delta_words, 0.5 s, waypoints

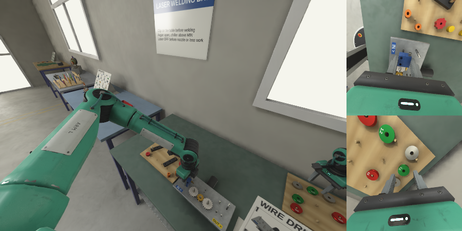R 707 623 323, 0 100 0, -12 0 99, 51. L 64 592 335, 1 100 -1, 68 0 73, 33. Base. Camera 689, 0 55 84, 100 0 0

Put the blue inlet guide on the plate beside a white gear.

R right 0 L left 2 down 5 away 6 close 11 B500500500
